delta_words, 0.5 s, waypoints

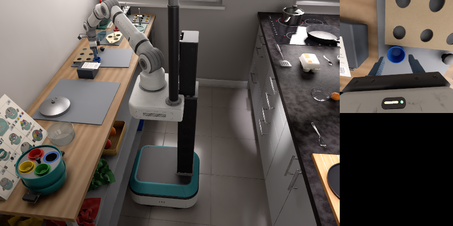R -554 1036 1851, 1 100 0, -15 0 99, 65. Base. Camera 1106, -1 66 75, 100 1 0

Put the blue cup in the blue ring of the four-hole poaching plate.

R left 1 down 29 near 1 tipaway 0 B500500500
